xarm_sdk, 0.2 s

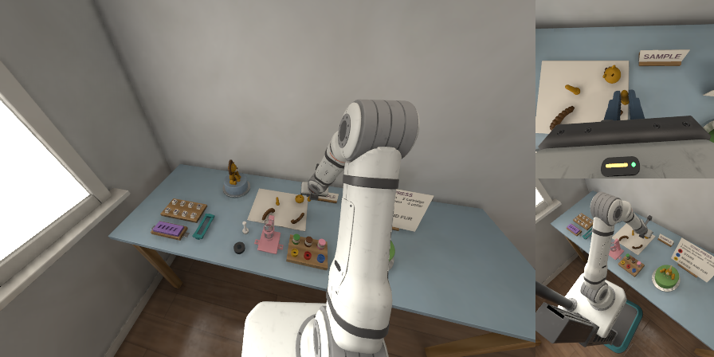R 616 -39 145, 50 -4 -87, -10 -99 -1, 13. Base. Camera 8 152 778, 75 2 -66, 3 -100 0
arm.set_servo_cartesian([616.2, -39.1, 145.4, -179.0, -30.0, -6.2])
arm.set_gripper_position(100)
base.move(0.0, 0.0, 0.0)

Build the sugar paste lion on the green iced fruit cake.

arm.set_servo_cartesian([581.3, -70.3, 149.2, -179.7, -29.6, -2.9])
arm.set_gripper_position(95)
base.move(0.1, 0.0, 0.0)
